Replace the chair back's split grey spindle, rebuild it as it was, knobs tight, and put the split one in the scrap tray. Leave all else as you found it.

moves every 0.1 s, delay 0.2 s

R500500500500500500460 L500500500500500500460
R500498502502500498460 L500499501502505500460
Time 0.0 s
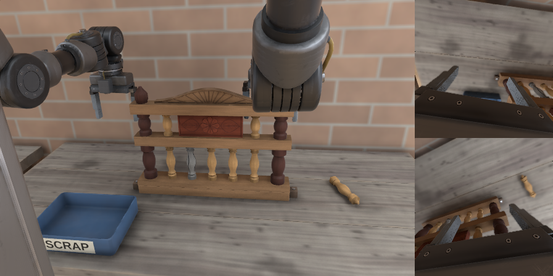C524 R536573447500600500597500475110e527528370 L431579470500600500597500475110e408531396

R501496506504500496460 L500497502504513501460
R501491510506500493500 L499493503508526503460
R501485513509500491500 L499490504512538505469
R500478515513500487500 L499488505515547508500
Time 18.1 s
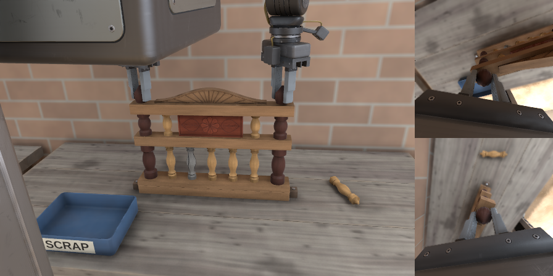C524 R540556432500600500551500414031e573449396 L456556443500600500581500442031e400464445

R501499500500525500500 L500499500500524500500
R501499500500545500500 L499500499500546500500e503489501
R500500499500556500500 L499500499500557500500
R500500499500559500500 L500500500500559500500
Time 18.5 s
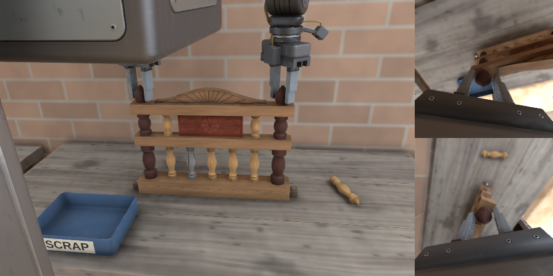C524 R540556432500600500541500409041e573449396 L456556443500600500575500433041e401463445

R500501499500559500500 L500501500500559501500
R500500501500559500500 L500500500500559500500e505488499
R500500500500558500500 L500500500500558500500
R500499500500559500500 L500499500500559500500
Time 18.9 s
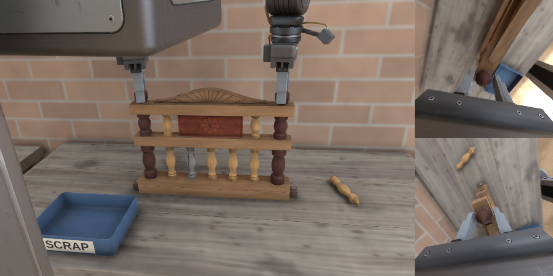C524 R540556432500600500462500408041e576453395 L456556443500600500502500400041e402459445

R500499500500559500500 L500498500500559500500e507485498
R500501500500559500500 L500500499500559500500
R500500500500559500500e503507499 L500500500500559500500
R500500500500559500500 L500500499500559500500
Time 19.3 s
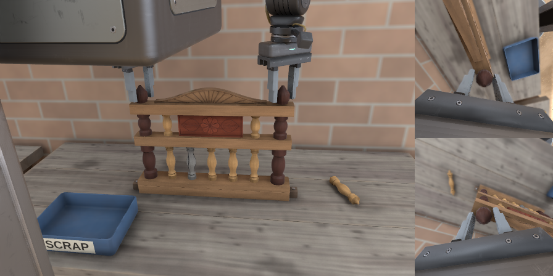C524 R540556432500600500406500465041e578459393 L456556443500600500428500430041e405454445

R500500500500558500500 L499499500500558500500
R500501499499558500500e501507500 L499500499500558500500
R500499500500558500500e499499501 L500500500500559500500e501495499
R499499500500558500500 L500500500500559500500
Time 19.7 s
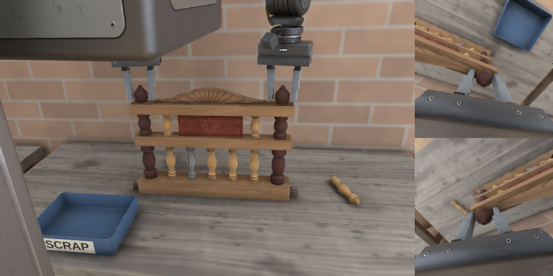C524 R540556432500600500411500545041e579462393 L456556443500600500400500506041e408449444

R499499500500558500500e499499500 L500500500500558500500e500500500
R500500500500559500500e500498502 L500500500500559500500
R500500500500559500500 L500500500500559500500e500499500
R500500499500558500500e500501500 L500499500500558500500e497502501
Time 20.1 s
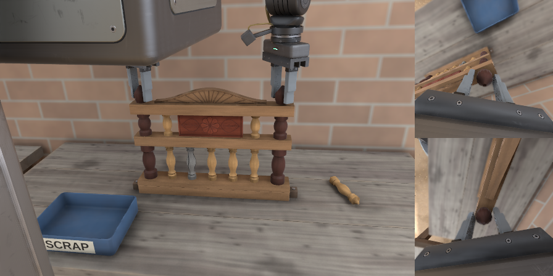C524 R540556432500600500472500596041e579463392 L456556443500600500436500577041e409447443

R500500499499559500500e499500501 L500499500500559500500
R500500500499559500500 L499500500500559500500e500502500
R500500500500559500500e500500501 L500500500500559500500
R500500500500558500500e500498500 L500500500500558500500e497503501
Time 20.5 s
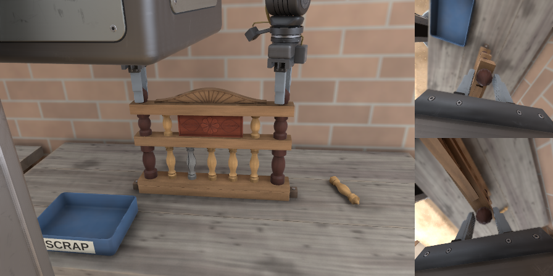C524 R540556432500600500560500580041e579463393 L456556443500600500524500597041e409447443

R500499500500559500500 L500500500500559500500
R500499500500559500500e500499500 L499500500500559500500
R500500500500558500500 L500500500500559501500
R500500500500555500474e500503501 L501499500500556501474
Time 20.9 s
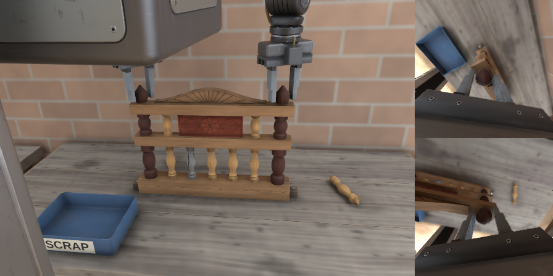C524 R540556432500600500598500521041e579463393 L456556443500600500581500558041e409447443

R500501499500538500500 L500500500500538500500
R500500500500519500500 L500500500500519500500
R499500500500506500500
hold
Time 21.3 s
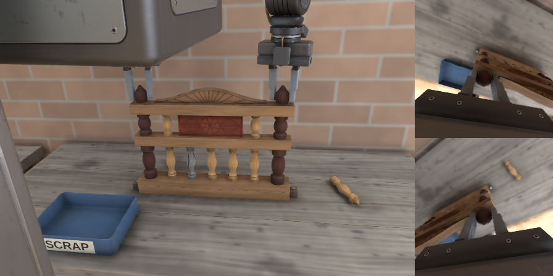C524 R540556432500600500591500459031e579464392 L456556443500600501600500497032e412443442

hold
hold
hold
R500500500500488500500 L501500500500488500500
R500500500500474500500 L501500500500474500500
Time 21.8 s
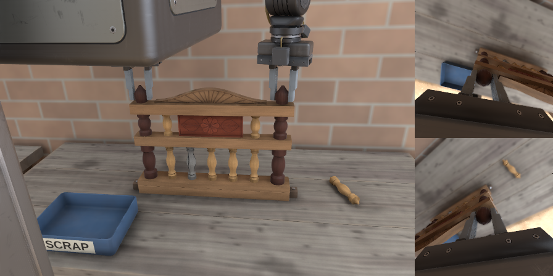C524 R540556432500600500590500456030e580465392 L456556443500600501600500495032e412443442

R500499500500459500500e498490502 L501500500500459500500
R500499500500448500500 L501500500500448500500
R500499500500442500500 L501500500500441499500
R500499500500441500500 L501500500500439499500
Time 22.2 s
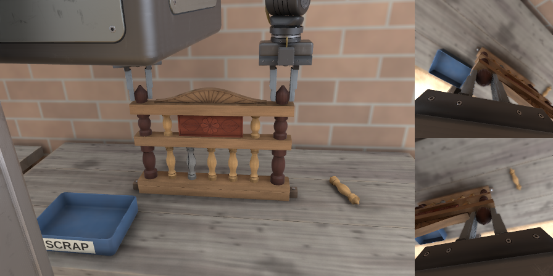C524 R540556432500600500600500496030e579463393 L456556443499600500594501534032e411445443

R500499500500441500500e495488503 L501500500500440499500
R500499500500440500500 L501500500500440499500
R500499500500440500500 L501500500500440499500
R500499500500440500500e495488503 L501500500500440500500
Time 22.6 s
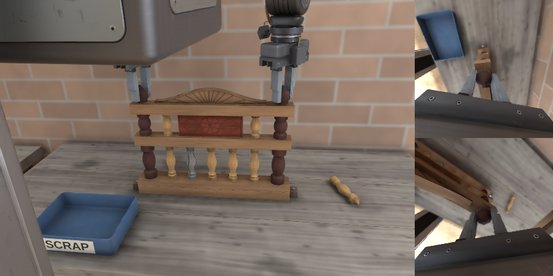C524 R540556432500600500571500570030e578459393 L456556443499600500538501592032e407450444

R500499500500441500500 L501500500501441500500
R500499500500441500500 L501500500501440500500e496510501
R500499500500441500500 L501500499501440500500
R500499500500440500500 L501500499501440500500
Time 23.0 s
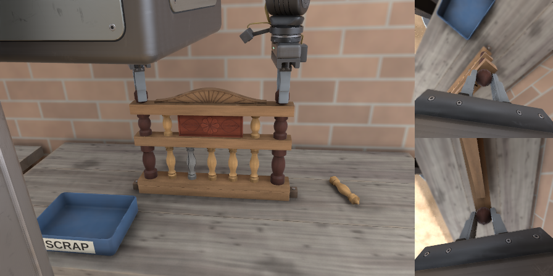C524 R540556432500600500496500600030e576454395 L456556443500600499457500591032e404456445

R500499500500440500500e498495501 L501500499501440500500
R500499500500440500500 L501500499500440500500
R500499500500441500500e500500500 L501500499500441500500e497509500
R500499500500440500500 L501500499500440500500e500500501
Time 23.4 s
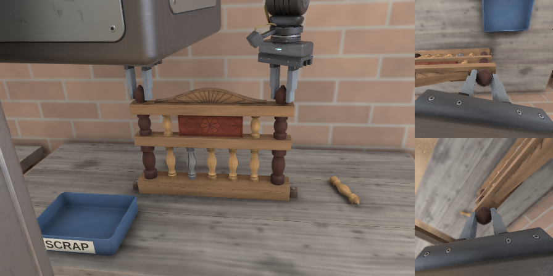C524 R540556432500600500423500564030e575451395 L456556443500600500404500529032e402460445

R500499500500440500500e500500500 L501500499500441500500
R500499500500441500500 L501500499500442500500e500503501
R500499500500441500500e500499500 L501500500500441500500e501499500
R500499500500440500500e502502499 L501500500500440500500e502498500
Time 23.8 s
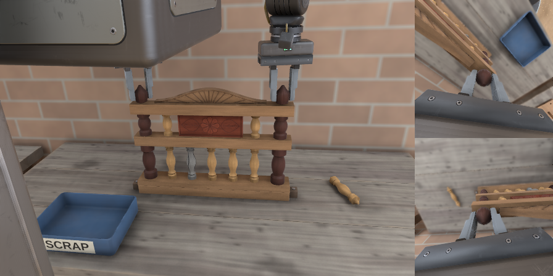C524 R540556432500600500401500486030e574450395 L456556443500600500414500449032e401462445

R500499500500440500500 L501500500500440500500e500501500
R500499500500440500500e500500500 L501500500500440500500e502498501
R500499500500441500500 L501500500500441500500
R499499500500441501500e502502499 L501500500500441500500e501498500
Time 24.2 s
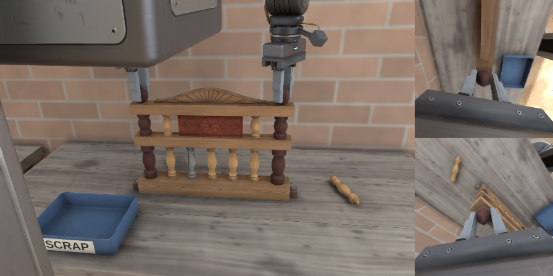C524 R540556432500600500443500418030e574451395 L456556443500600500480500402032e401462445

R500499500500441500500 L501500500500440500500e500499499
R499499500500443500500 L501500500501443500500
R500499500500452500500 L501500500501452500500
R500499500500464500511e497495501 L501500500501465500510e499504500
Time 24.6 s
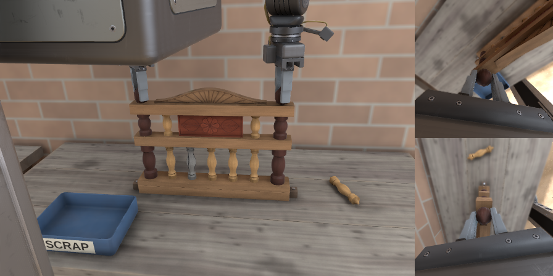C524 R540556432500600500522500402030e574450395 L456556443500600500558500419032e401461445

L501500500500482500500
R500500500500500500500 L501500500500499500500
R500500500500524500500 L500500500500524500500
R500500499500545500500 L499500500501546500500
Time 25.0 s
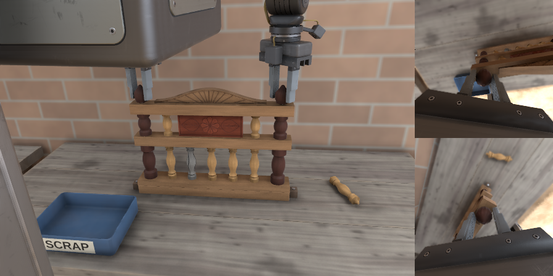C524 R540556432500600500559500419041e573448396 L456556443500600500586500449041e401463445

R500500499500557500500 L500500499500557500500e503488501
R500500499500559500500 L500499499500559500500
R500500500500559500500 L500499500500559500500
R500500500500559500500 L500500500500559500500e505488499
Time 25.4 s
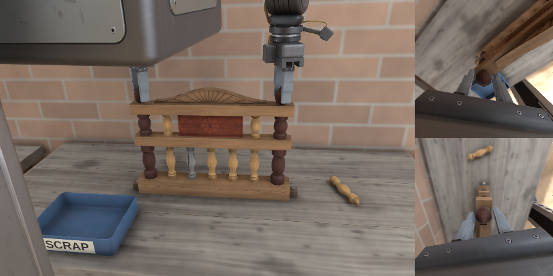C524 R540556432500600500492500400041e575452395 L456556443500600500531500405042e402459445

R500500500500559500500 L500500500500559500500
R500500500500558500500 L500500500500558500500
R500500500500558500500 L500500500500558500500
R500500500500559500500e503508498 L500500499500559500500e507486498
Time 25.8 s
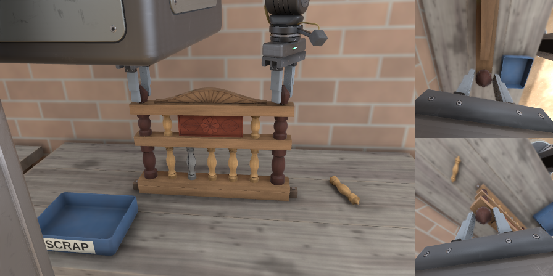C524 R540556432500600500428500431041e577456394 L456556443500600500460500408042e404456445

R500500499500559500500 L500499500500559500500
R500500499500559500500 L500499500500559500500
R500500500500558500500 L499500500500558500500
R500500500500558500500e502506500 L500500499500559500500
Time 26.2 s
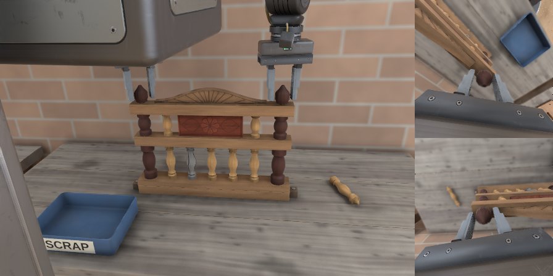C524 R540556432500600500401500515041e579461393 L456556443500600500403500476042e406450444

R500500500500558500500e500498501 L500500500500559500500
R500500500500559500500 L500499500500560500500e503495499
R500499500500559500500e499499501 L500499500500560500500e500500500
R500500499500559500500e499499501 L499500500500559500500e497504501
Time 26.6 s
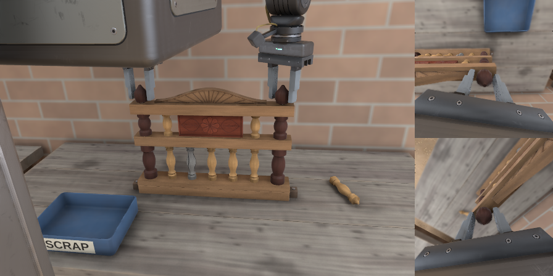C524 R540556432500600500443500582041e579462392 L456556443500600500416500555042e409447443

R499499500500559500500 L499500501500558500500
R499500500500560500500e499499501 L500500500500559500500e500500500
R500500500500559500500 L501500500500559500500
R500500500500558500500e500502500 L500500499500559500500e500500500
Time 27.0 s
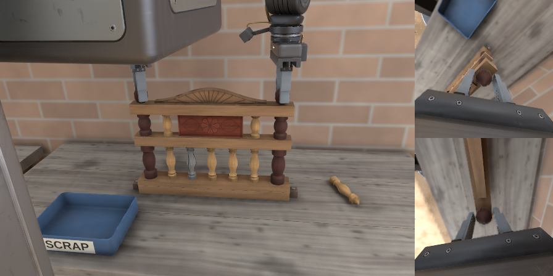C524 R540556432500600500512500599041e580462392 L456556443500600500473500596042e409447443

R500500499500558500500e499499500 L499500500500559500500e500501500
R500500500500558500500e499498501 L500500500500559500500
R500500500500559500500e500500500 L500500500500559500500e500501500
R500500500500560501500e500498500 L500499500500560500500e497502501
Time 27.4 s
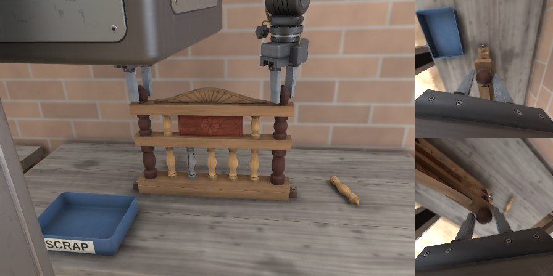C524 R540556432500600500580499560041e579463393 L456556443500600500552500585042e409447443

R500500500500558501500 L500500500500558500500e502495499
R500499500500555500475 L500500500500555501474
R500500499500538500500 L500500499500538501500
R501500499500519500500 L500499499500519500500
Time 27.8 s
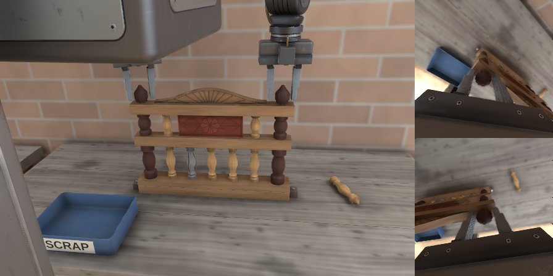C524 R540556432500600500598500482041e579462393 L456556443500600500598500520042e409446443

hold
hold
hold
hold
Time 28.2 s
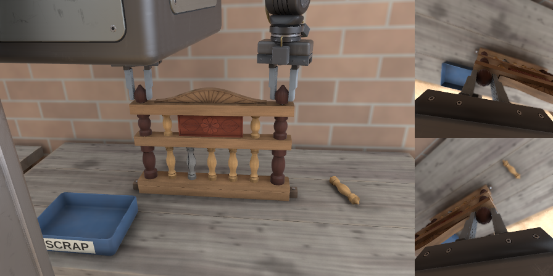C524 R540556432500600500590500457031e580464392 L456556443500600501600500494031e411444442

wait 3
L500499500
hold
hold
R500500500500489500500 L500499500500489500500
R500500500500475500500e498493503 L500499500500475500500
R500500500500459500500 L500499500500459499500
R500500500500448500500 L500499500500448499500
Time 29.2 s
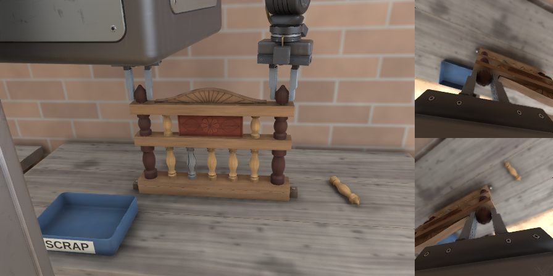C524 R540556432500600500594500467031e580464392 L456556443499600500600501504031e411444442

R500500500500442500500 L500499500500442500500
R500500500500441500500e497489502 L500499500500441500500
R500500500500441500500 L500499500500441499500e492510502
R500500500500440500500 L500499500500440499500
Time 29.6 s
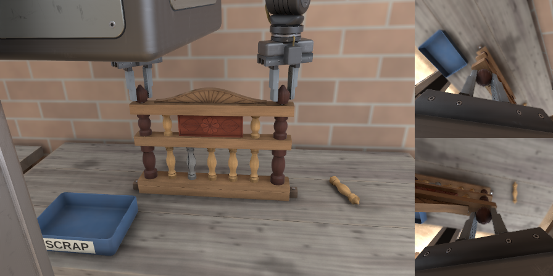C524 R540556432500600500593500537031e579461393 L456556443499600500573501569031e408448444

R500500500500440500500 L500499500500440500500
R500500500500440500500 L500499500501440500500
R500500500500440500500 L500499500500440500500
R500500500500440500500e494488503 L500499500500440500500
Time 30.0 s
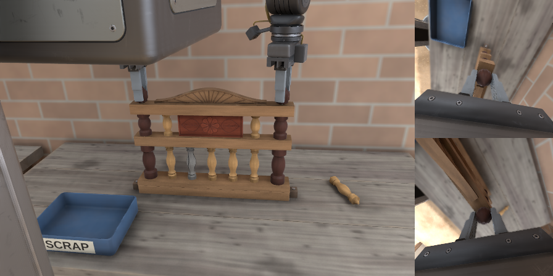C524 R540556432500600500535500594031e577456394 L456556443500600499498501600031e405453444

R500500500500441500500 L500499500500441500500e495509501
R500500500500440500500 L500499500500440500500
R500500500500440500500e497498502 L500499499500440500500
R500500500501441500500 L500499499500441500500
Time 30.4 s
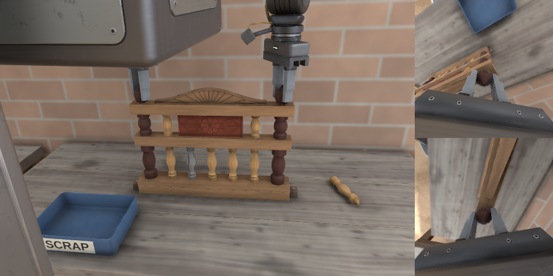C524 R540556432500600500455500589031e575451395 L456556443500600499425501566031e402458445

R500500500501441500500e501502499 L500499499500441500500e499507500
R500500500500440500500 L500499499500440500500e500499500
R500500500500440500500e502502499 L500499499500440500500
R500500500500440500500 L500499499500440500500e500501501
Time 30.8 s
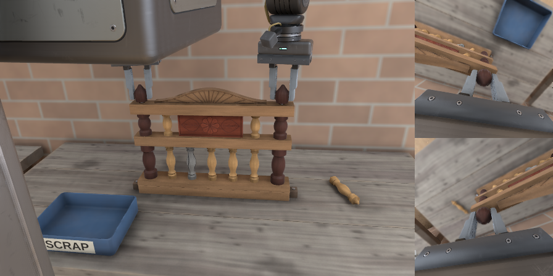C524 R540556432500600500404500527031e575450395 L456556443501600500401501489031e401462445

R500500500500440500500e500500500 L500499499500440500500e502497501
R500500500501440500500e500502500 L500499500500440500500
R500500500500441500500e502502499 L500499500500441500500e501498500
R500500500500440500500e502503499 L500499500500440500500e501498501
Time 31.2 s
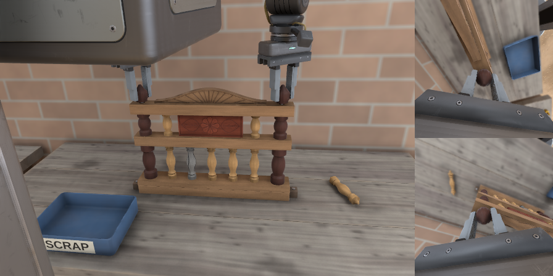C524 R540555432500600500416500446031e574450396 L456556443500600500441501419031e401461445

R500500500500441500500 L500499500500441500500
R500500500500440500500e500501500 L500499500500440500500e502498501
R500500500500440500500e500500500 L500499500500440500500e501497500
R500500500500442501500 L500499500500442500500
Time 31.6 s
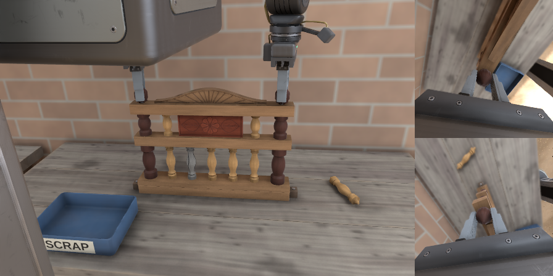C524 R540555432500600500493500400031e574450395 L456556443500600500530500405031e401462445

R500500500500452500500 L500499500500452500500
R500500500500465500510 L500499500500465500510
R500500500500482500500 L500499500500482500500
R500500500500499500500 L500499500500499500500
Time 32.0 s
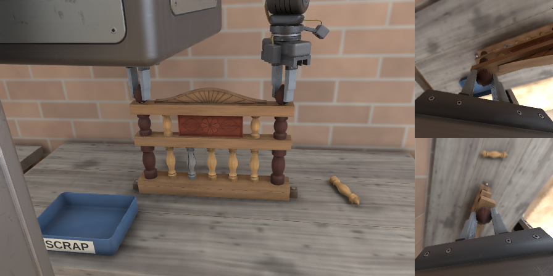C524 R540555432500600500553500415031e574449396 L456556443500600500580500440031e401463445

R500500500500524500500 L500500500500524500500e502492500
R500500500500545500500 L500500500500545500500
R500500499500556500500 L500500500500556500500
R500500499500558500500e504508498 L500500499500558500500
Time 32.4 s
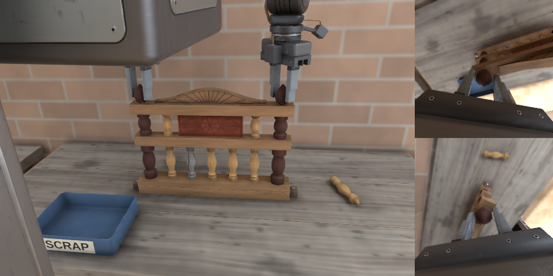C524 R540555432500600500543500410041e574449396 L456555443500600500573500432041e401463445

R500500500500558500500 L500500499500558500500
R499500500500559500500 L500499500500559500500e505486499
R499500500500559500500 L500499500500559500500
R500500500500558500500 L500500500500558500500
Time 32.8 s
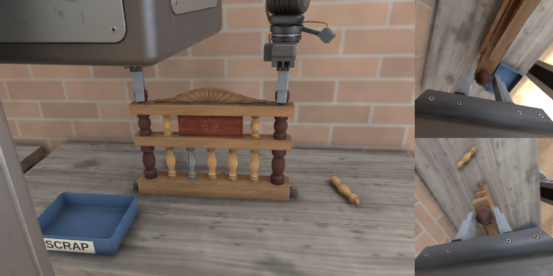C524 R540555432500600500464500407041e576453395 L456555443500600500502500400041e402459445

R501500500500558500500 L500500499500558500500
R500500500500558500500 L500500500500558500500e507488498
R499500500500558500500 L500499500500558500500
R500500500500558500500 L500499500500558500500
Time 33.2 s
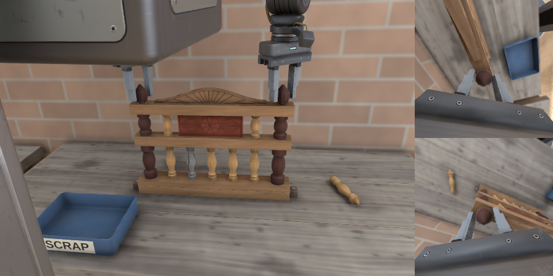C524 R540556432500600500408500462041e578458393 L456555443500600500428500430041e404454445

R500499500500558500500 L500500499500558500500
R500500499500558500500e501504499 L499500500500559500500e508487497
R500500500500558500500e499496501 L500500500500558500500
R500500500500558500500 L500499500500557500500e503497499
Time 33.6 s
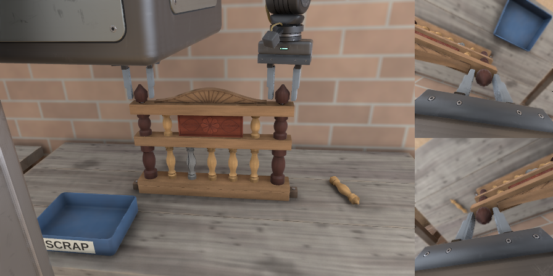C524 R540555432500600500409500542041e580462392 L456555443500600500400500505041e406450444

R499499500500558500500e500502500 L500500500500558500500
R499500499499558500500e499499501 L499500500500558500500e497504501
R500499500500558500500 L500499500500559500500
R500500500500559500500e499499501 L499500500500559500500e500501500
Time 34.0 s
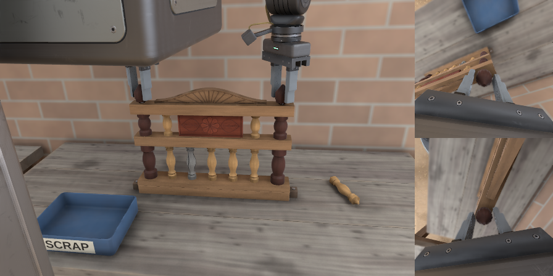C524 R540556432500600500467500594041e580463392 L456555443500600500434500576041e408447443

R500500499500558500500e499498501 L500500500500557500500e500500500
R500499500500555500475 L500500500500554500475
R500500500500537500500 L500500500500537500500
R500500500500518500500 L500500500500518500500
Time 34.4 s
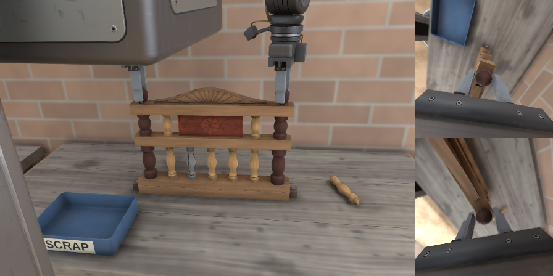C524 R540555432500600500554500584041e579462393 L456555443500600500519500598041e408447443

L500500500500506500500
hold
hold
hold
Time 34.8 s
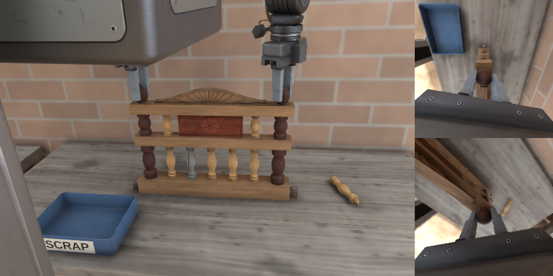C524 R540555432500600500567500574031e580463392 L456555443500600500535500594032e409446443

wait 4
R499500499
hold
hold
R499500499500489500500 L500500500500488500500
R499500499499475500500 L500500500500475500500
R499500499499460500500e497491503 L500500500500460500500
R499500499500450500500 L500500500500451500500
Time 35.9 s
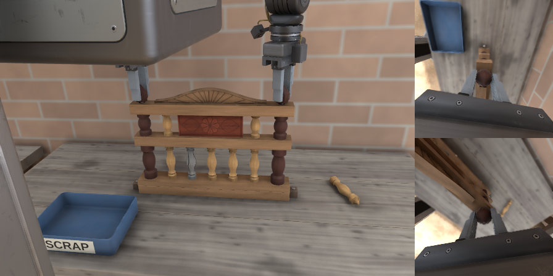C524 R540555432500600500555500584031e579463393 L456555443500600500519500598032e408447443

R499500499500445500500 L500500500500445500500
R499500499499443500500 L500500500500444500500
R499500500499443500500e496489503 L500500500500444500500e494510502
R499500500500444500500 L500500500500444500500
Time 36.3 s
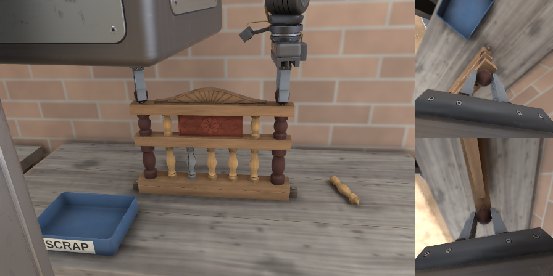C524 R540555432500600500485500599031e578459393 L456555443500600500450500586032e405452444

R499500500500444500500 L500500500500443500500
R499500500499445500500e495489503 L500500500500445500500
R499500500500444500500 L500500501500444500500
R499500500500444500500 L500500501500444500500e496508501
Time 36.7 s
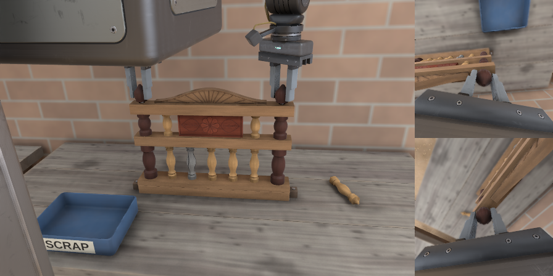C524 R540555432500600500426500568031e577456394 L456555443500600499406500535032e404455445

R499500500500444500500 L500500501500444500500
R499500500500444500500 L500500501500444500500
R499500500500443500500e498496501 L499500501501444500500
R499500500500443500500 L499500501501444500500e498506501
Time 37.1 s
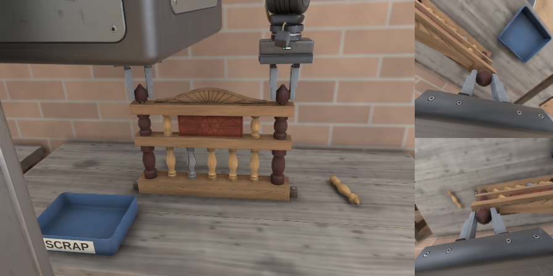C524 R540555432500600500401500486031e575451395 L456555443500600499413500450032e401460445

R499500500500444500500e500500500 L499500500500444500500e500497500
R499500500500444500500 L499500500500444500500
R499500500500444500500e500500500 L499500500500444500500e500501500
R499500500500446500500e501503500 L499501500500446500500e501498499
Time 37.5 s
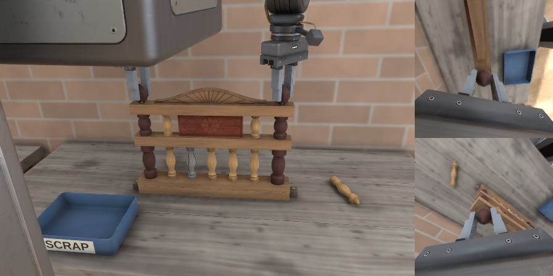C524 R540555432500600500440500420031e574450395 L456555443500600500473500404032e401461445

R499500500500454500500 L499500500500454500500
R499500500500465500500 L499500500500465500500
R499498500500481500500 L499498500500480500500
R499496500 L499496500
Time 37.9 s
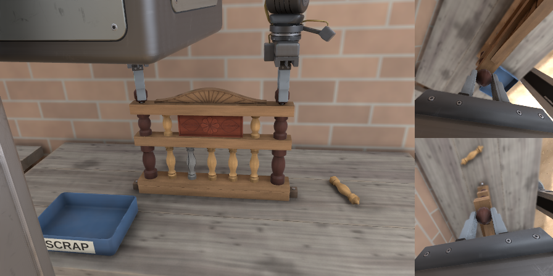C524 R540555432500600500495500400031e575450395 L456555443500600500532500405032e401461445

R499496500 L499496500
hold
R499498499500500500500
hold
